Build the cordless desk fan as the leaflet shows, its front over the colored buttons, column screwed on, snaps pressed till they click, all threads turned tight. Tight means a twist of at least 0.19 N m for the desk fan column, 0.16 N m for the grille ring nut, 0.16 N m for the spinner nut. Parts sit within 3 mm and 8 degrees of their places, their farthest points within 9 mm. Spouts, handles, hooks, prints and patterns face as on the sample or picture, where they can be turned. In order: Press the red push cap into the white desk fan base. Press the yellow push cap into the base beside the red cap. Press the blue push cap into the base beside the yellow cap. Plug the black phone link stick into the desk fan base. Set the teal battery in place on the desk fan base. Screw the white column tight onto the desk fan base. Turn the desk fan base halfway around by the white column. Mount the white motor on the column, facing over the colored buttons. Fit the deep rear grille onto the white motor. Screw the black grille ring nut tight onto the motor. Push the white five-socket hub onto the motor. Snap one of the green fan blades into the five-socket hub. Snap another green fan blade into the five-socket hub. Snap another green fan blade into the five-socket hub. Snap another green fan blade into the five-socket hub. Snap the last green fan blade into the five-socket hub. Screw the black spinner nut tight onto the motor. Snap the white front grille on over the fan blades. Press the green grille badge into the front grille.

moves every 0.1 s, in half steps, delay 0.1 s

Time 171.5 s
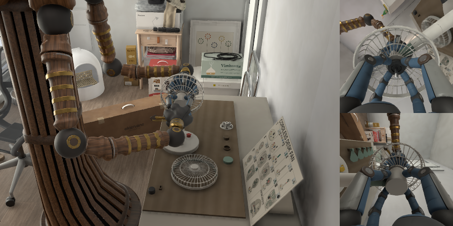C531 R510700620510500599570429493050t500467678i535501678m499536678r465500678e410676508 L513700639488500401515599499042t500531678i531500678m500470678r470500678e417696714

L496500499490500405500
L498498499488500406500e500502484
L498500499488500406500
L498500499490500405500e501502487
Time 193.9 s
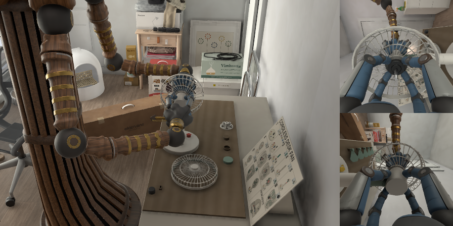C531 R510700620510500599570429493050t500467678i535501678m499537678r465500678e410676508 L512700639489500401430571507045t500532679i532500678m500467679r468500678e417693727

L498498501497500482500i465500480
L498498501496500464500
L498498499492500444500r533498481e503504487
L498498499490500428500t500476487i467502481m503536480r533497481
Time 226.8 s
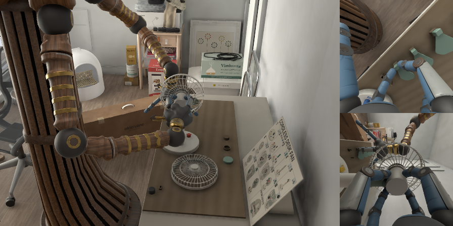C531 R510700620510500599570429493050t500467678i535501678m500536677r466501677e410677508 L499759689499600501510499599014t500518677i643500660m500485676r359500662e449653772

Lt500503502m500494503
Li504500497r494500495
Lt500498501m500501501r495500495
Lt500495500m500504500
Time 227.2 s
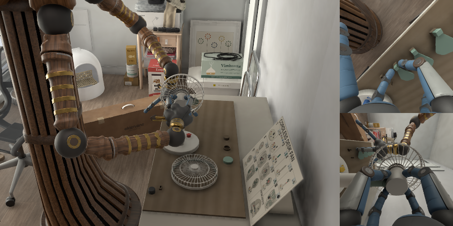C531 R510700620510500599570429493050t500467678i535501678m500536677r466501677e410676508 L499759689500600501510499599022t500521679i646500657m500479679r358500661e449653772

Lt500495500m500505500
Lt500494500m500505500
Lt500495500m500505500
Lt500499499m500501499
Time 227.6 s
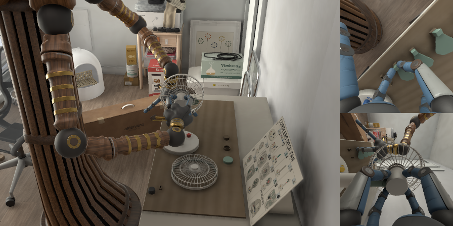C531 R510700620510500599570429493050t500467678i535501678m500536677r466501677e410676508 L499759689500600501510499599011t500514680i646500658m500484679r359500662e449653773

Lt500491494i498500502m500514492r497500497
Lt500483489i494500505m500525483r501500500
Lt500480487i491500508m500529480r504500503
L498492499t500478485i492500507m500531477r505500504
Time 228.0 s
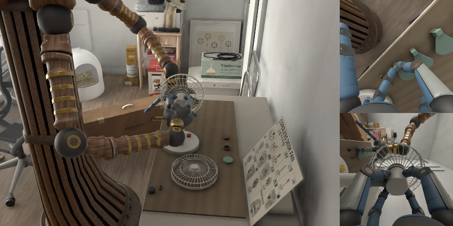C531 R510700620510500599570429493050t500467678i535501678m500536677r466501677e410676508 L499759689500600501510499599007t500513678i641500662m500486678r364500666e449653772

L498480499i492500506m500532477r504500503
L498460501494502500500t500478485i492500506m500532476r503500502
L501440502486498502500i494500504m500533475
L505428503467482507500t500477484i498500501r502500501
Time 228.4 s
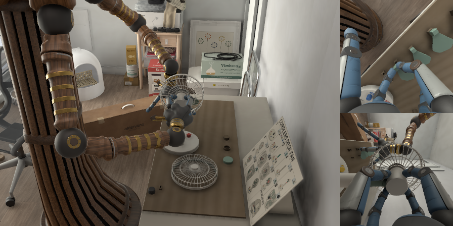C531 R510700620510500599570429493050t500467678i535501678m500536677r466501677e410676508 L499749689498600493508507599006t500512678i629500671m500486678r370500670e447650776

L511426501446464515500r503500502
L516428500436444524500i502500499m500534475r504500502e389520525
L519432495435430535500
L521436486437426549500
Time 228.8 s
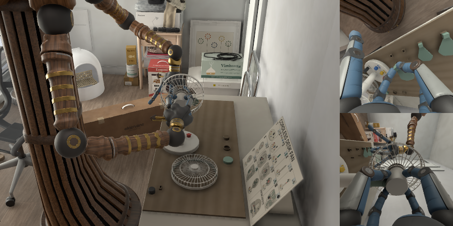C531 R510700620510500599570429493050t500467678i535500678m500536677r466501677e410677508 L502735687493588453469542585006t500512678i626500673m500486678r374500672e426652782

L523438479440430559500r504500502
L525438472442436568500r505500503
L526438466443444576500
L527440455445452584500r504500502
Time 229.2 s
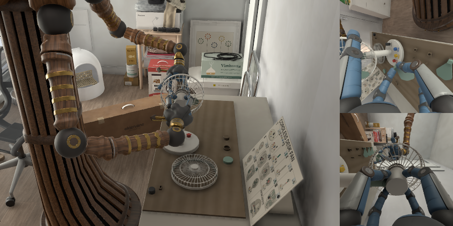C531 R510700620510500599570429493050t500467678i535501678m500536677r466501677e410677508 L508719679488550414411534532006t500512678i628500672m500486678r379500675e419663774

Rt499532482i454499471 L525442443446460588500e525546447
L523446427449470591500e532544443
L518454416452480588500e532548435
L507472409463490567500r502500500e524544439
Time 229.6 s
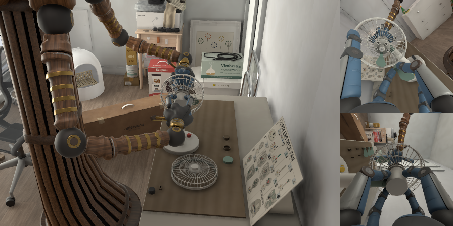C531 R510700620510501599570429493050t500467678i535500678m500536677r466501677e410676508 L513708666487512402402483510006t500512678i628500672m500486678r381500676e424673762

Rr546500469 L496490412478496539500e515536450
L492498436490498517500r502500501e507524467
L494498464e503512482
L496498485e504504493
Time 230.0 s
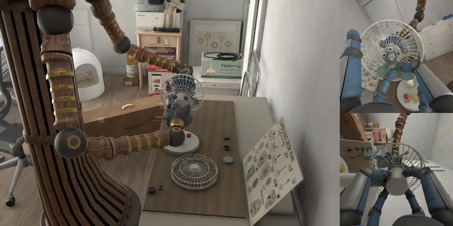C531 R510700620510500599570429493050t500467678i535500678m500536677r466501677e410677508 L512706651488500401406466511006t500512678i628500672m500486678r383500677e426678755

hold
hold
hold
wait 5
L496498495501502498500
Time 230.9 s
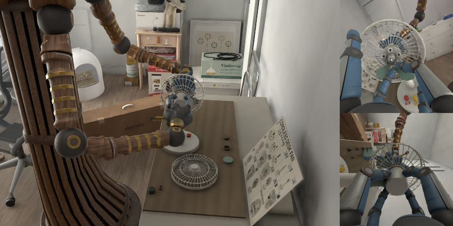C531 R510700620510500599570429493050t500467678i535500678m500536677r466501677e410677508 L512706651488500401406467511006t500512678i628500672m500486678r383500677e426678755

L495498489501504496500
L494496485501504496500
L495496483501502498500
L496498485
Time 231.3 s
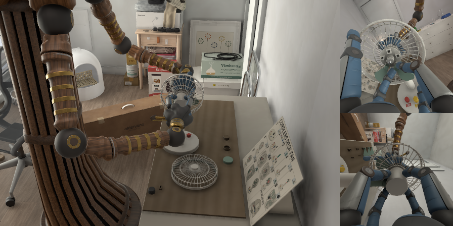C531 R510700620510500599570429493050t500467678i535500678m500536677r466501677e410677508 L512706648486501401406469513006t500512678i628500672m500486678r383500677e427678755

L497498488
L496498495
hold
hold
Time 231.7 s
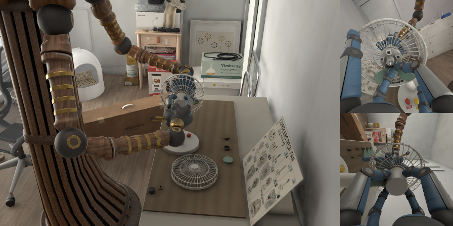C531 R510700620510500599570429493050t500467678i535500678m500536677r466501677e410677508 L511706647486501401406469513006t500512678i628500672m500486678r383500677e427678754

R500498506 L496498487
R500498515 L493498477
R500498521e514500504 L492498473
R500498529t500533480i453500469m500456472r544500471 L491498467
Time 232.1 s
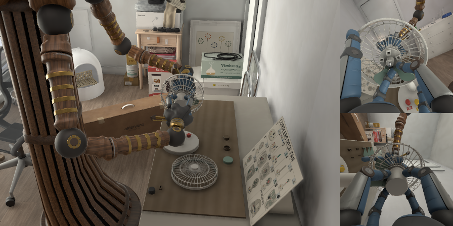C531 R510700620510501599570429493050t500467678i535500678m500536677r466500677e410676508 L512706646487501401406469512006t500512677i629500671m500486677r383500677e427679753

R500500531 L490498463t500476483m500536473r501500500
R501500533 L490498463m500536472
Lt500475482m500537471
Lt500474482m500538470
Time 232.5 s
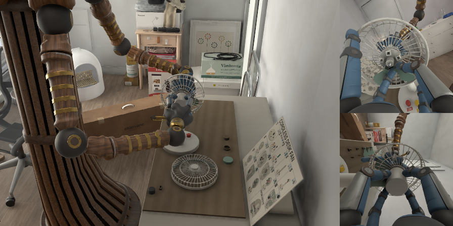C531 R510700620510501599571429493050t500467678i535501678m500536677r466500677e411676508 L512706645487500401406469512005t500511677i630499671m500486677r384500677e427679752

R498500521 L492498479t500473480m500540468
R496500509 L492498492t500472479m500542466e511492509
R497498503 L494496502e510490512
R498498499 L496496509
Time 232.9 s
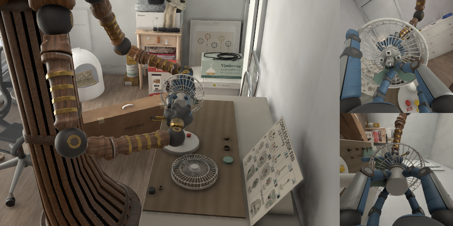C531 R510700620510500599570429493050t500467678i535500678m500536677r466501677e410676508 L511706646486501401406469513006t500511677i629500671m500486677r384500677e427679754

R497498497
L498498507
Lt500473480m500540467
hold
Lt500479486i502500499m500531477
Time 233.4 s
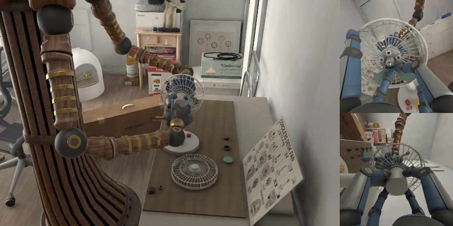C531 R510700620510500599570429493050t500467678i535501678m500536677r466500677e410676508 L511706646486501401406469513007t500512677i630500671m500486677r384500677e427678754

L499498502t500493496i501500500m500512494
L498498501t500501500m500499500
hold
Lt500501499i499500500m500498499
L498500507t500502499m500499499
L500500516t500505500i502500499m500496500r494500497
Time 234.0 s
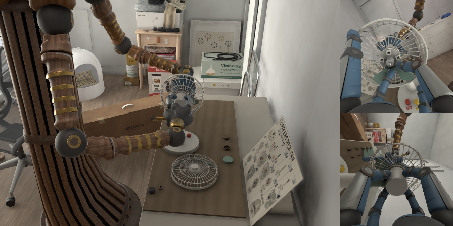C531 R510700620510500599570429493050t500467678i535501678m500536677r466501677e410676508 L511706647486501401406469513012t500515677i625500673m500483678r384500677e427678754

L504498536502500499500t500506501i507500495m500494500r484500491
L504498559504500493500t500506501i514500490m500495501r480500488
L501502585517504464500t500504501i511500492r480500488e495466547
L493508602532510435500i518500486r484500489e488450568
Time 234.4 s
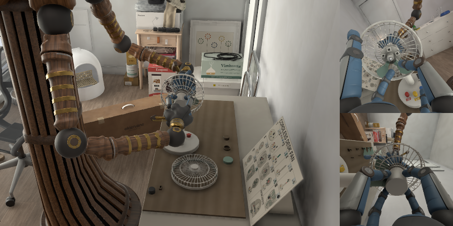C531 R510700620510500599570429493050t500467678i535501678m500536677r466501677e410676508 L512707662486513402402486513025t500522678i632500669m500478678r362500664e426674760

L487516608544518419500r490500492e481442574
L479524603548526414500i511500491r495500495e476442569
L476532592548536414500e481440564
L475538582550546419500i503500497r495500496e489440557
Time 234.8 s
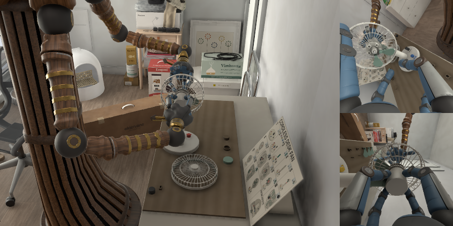C531 R510700620510500599570429493050t500467678i535501678m500536677r466501677e410676508 L508715684488554417416539538025t500522679i644500660m500478678r359500662e420662775

L476542569552554427500r495500496e500438552
L476546561554560433500e509438547
L477552550556566441500i504500497r497500497e526438540
L477558542561568450500
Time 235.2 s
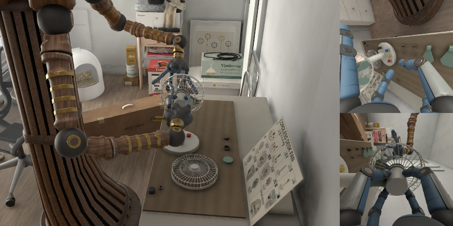C531 R510700620510500599570429493050t500467678i535501678m500536677r466501677e410676508 L504727699492587452469544584025t500522679i645500659m500478678r355500658e420649785

L480566533561568460500i503500497
L484572523562562470500i501500499
L489574512555540482500
L493570504542516492500
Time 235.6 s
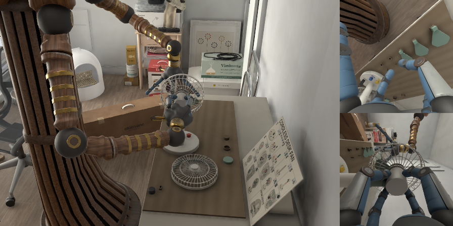C531 R510700620510500599570429493050t500467678i535501678m500536677r466501677e410676508 L501743705499600493510507599025t500522679i646500657m500478678r354500658e435642786

L494552500524502497500
L495530497
L496512499
hold
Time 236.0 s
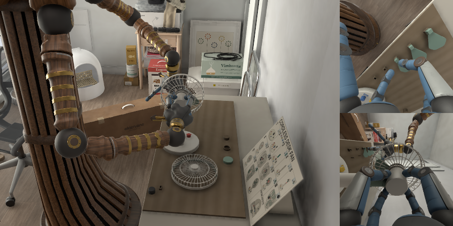C531 R510700620510500599570429493050t500467678i535501678m500536677r466501677e410676508 L501749705500600500510500599025t500522679i646500657m500478678r354500658e440645783

hold
hold
L498510501500502500500t500499500m500501500
L499524502t500495497i496500503m500508496r503500503
L498536501500502500500t500499499i499500500m500502499r500501500
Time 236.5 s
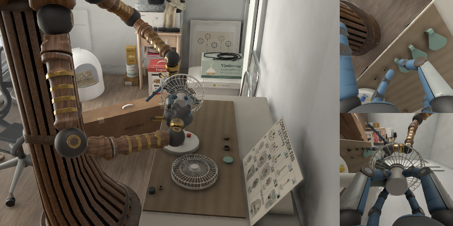C531 R510700620510500599570429493050t500467678i535501678m500536677r466501677e410676508 L501752706500600500511500599022t500521678i645500658m500479678r354500658e440646782

L498540501t500495497i496500503m500508496r504500504
L498530501t500492496i494500505m500512494r506500505
L498516501t500489494i493500505m500516491r508500506
L498506499t500492496i492500506m500511493r508500506
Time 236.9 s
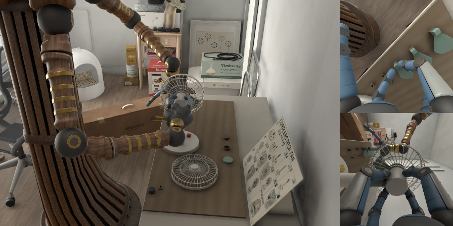C531 R510700620510500599570429493050t500467678i535501678m500536677r466501677e410676508 L501759706500600500512500599005t500514674i639500663m500489673r360500663e440648780

Lt500499500i492500506m500502499r508500506
L498502501t500504503i492500505m500495503r508500505
Li493500505r508500505
Lt500503502i495500504m500497502r504500502
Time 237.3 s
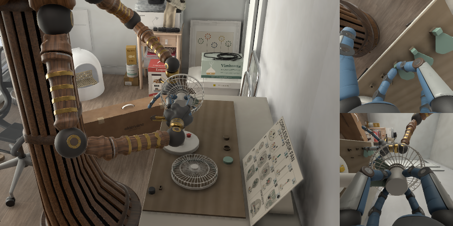C531 R510700620510500599570429493050t500467678i535501678m500536677r466501677e410676508 L501759706500600500512500599008t500515675i631500668m500488673r369500669e440648780

Li501500500r498500499
Lt500499500i505500497m500501500r494500496
L498492499t500498499i506500496m500503499r494500496
L498480499499502498500t500497499m500504499
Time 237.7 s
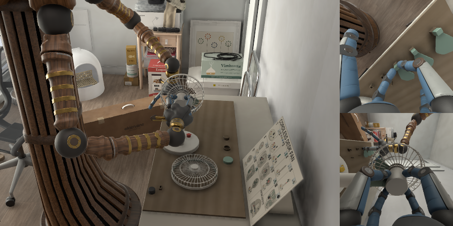C531 R510700620510500599570429493050t500467678i535501678m500536677r466501677e410676508 L501759706500600500511500599011t500517677i633500668m500486675r367500668e440648780

L498462501498502499500t500496498i503500498m500505498
L499444498490504501500t500495498m500506497
L506422492469514502500t500495497m500507496
L514408484451522501500t500494497i499500500m500508495e456452544
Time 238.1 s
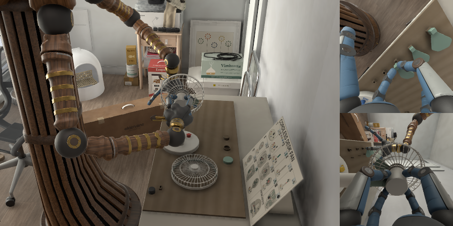C531 R510700620510500599570429493050t500467678i535501678m500536677r466501677e410676508 L501750705500600494515506599009t500515676i635500666m500487675r365500666e437641786

L520404476441526498500t500494497i499500501m501510495r501500501e450464535
L524408466436528493500t500493497i498500501m501511494e452486520
L530412458431528492500t500492496r502500501e459516501
L536414450429526491500t500491495i498500501m500513492r502500501
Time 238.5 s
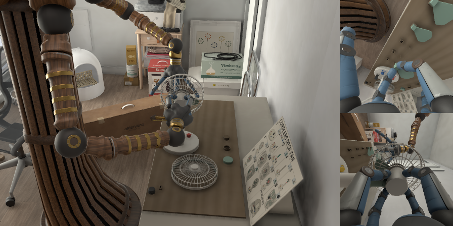C531 R510700620510500599570429493050t500467678i535501678m500536677r466501677e410676508 L506727696496585448537550578008t500515677i633500667m500487675r366500667e427638791

L538416442430524487500t500490495i499500501m500514492r502500501
L536420436430520487500t500489494i498500501m500515491
L536426428428518487500m500516490r502500501
L537430417428514487500t500488493i498500501m500518489e524598416
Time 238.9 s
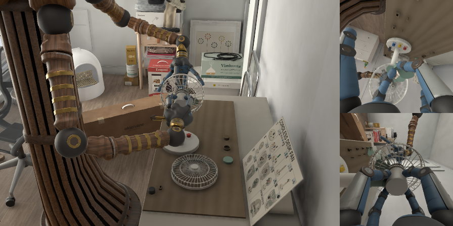C531 R510700620510501599570429493050t500467678i535501678m500536677r466501677e410676507 L514711684491555417551574544007t500514677i631500668m500487675r368500668e426655780

L534440405428510487500t500487492i499500501m500519488r502500502e529596404
L527452397433506490500e530594392
L512470397449502496500t500486491i498500502m500521486r502500502e522578402
L499486407469500500500e513554428
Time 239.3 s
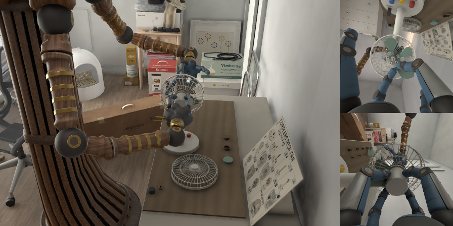C531 R510700620510501599570429493050t500467678i535501678m500536677r466501677e410676508 L520697664487510401559581500007t500514677i630500669m499488675r370500670e431673760

L492494434484500502500t500484490i497500502m500523485r502500501e505532457
L493498460m500524484e502514479
L495500483t500483489m500524483r502500501
Lt500482488i498500501m501525482r502500501
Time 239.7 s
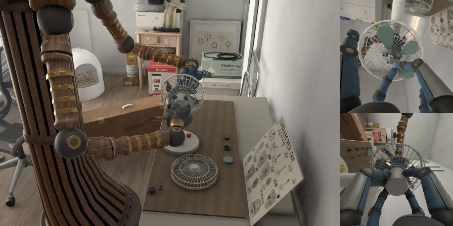C531 R510700620510500599570429493050t500467678i535501678m500536677r466501677e410676508 L520696651487499401558581492007t500514677i627500671m499488675r372500671e432677754

L498498501t500481488m501526481r503500501
Lt500481487i498500501m501527480r503500501
Lt500480487i497500501m500528479r502500501
hold
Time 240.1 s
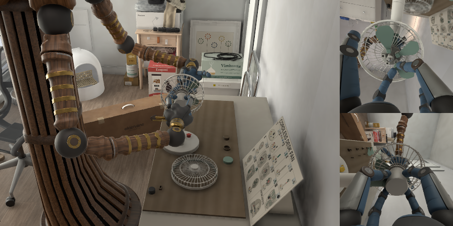C531 R510700620510500599570429493050t500467678i535501678m500536677r466501677e410676508 L520696651487499401558581492006t500514676i626500672m500488675r376500672e432677754

Lt500479486i498500501m500530478r502500501
Lt500478485i498500501m500531476
hold
Lt500477484i498500501m501532475r502500501
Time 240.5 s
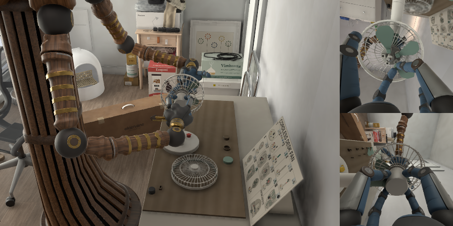C531 R510700620510500599570429493050t500467678i535501678m500536677r466501677e410676508 L520696651487499401558581492006t500514676i623500674m499488675r378500673e432677754

Lt500476483i498500501m501533473r502500501
hold
Rt500533481i454499470r545500470 L498498499499498498500t500475482i497500501m500535471r503500502
L496498493497496497500
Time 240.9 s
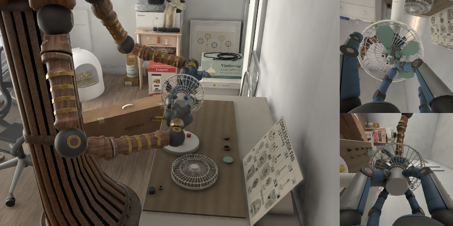C531 R510700620510500599570429493050t500467678i535501678m500536677r466501677e410676508 L520696651487499401559581492006t500513676i620500675m500488675r380500675e431677754

L492498488495494495500t500474481i497500501m500536470r503500502
L491498484495494495500t500474480i498500501m501537468
L493498481496496495500
L496500485t500474480i498500501m501538467r502500501
